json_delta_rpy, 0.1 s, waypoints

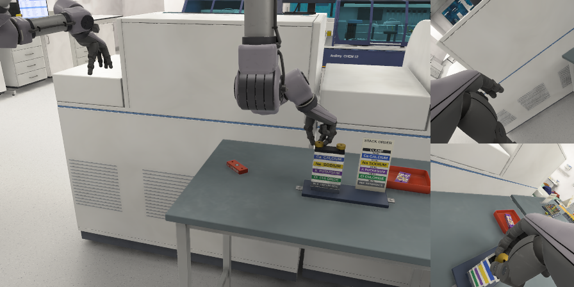R 374 -371 173, 1 0 -100, 54 -84 0, 14, tips 19 33 123, 22 59 124, 5 66 126, -12 41 58, -27 39 53. L 398 396 361, 0 0 -100, -100 0 0, 96, tips 15 12 123, 26 -105 124, 5 -106 125, -16 -106 122, -40 -102 103. Base. Camera -785 -368 628, 89 26 -38, 27 -96 -1

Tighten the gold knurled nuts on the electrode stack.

{"right": {"position": {"x": -5.0, "y": -3.5, "z": -0.7}, "rotation": {"roll": -0.3, "pitch": 0.7, "yaw": 0.4}, "grip": 0.17, "thumb": {"thumb_x": -5.0, "thumb_y": -2.8, "thumb_z": 0.3}, "index": {"index_x": -0.1, "index_y": 0.8, "index_z": -0.2}, "middle": {"middle_x": 0.0, "middle_y": 1.0, "middle_z": 0.0}, "ring": {"ring_x": 0.1, "ring_y": -0.1, "ring_z": 0.0}, "little": {"little_x": 0.0, "little_y": 0.1, "little_z": 0.7}}, "left": {"position": {"x": -1.1, "y": -1.0, "z": -1.8}, "rotation": {"roll": -0.1, "pitch": 0.1, "yaw": 0.0}}, "base": {"forward": 0.0, "left": -0.1, "turn_left": 0.0}}
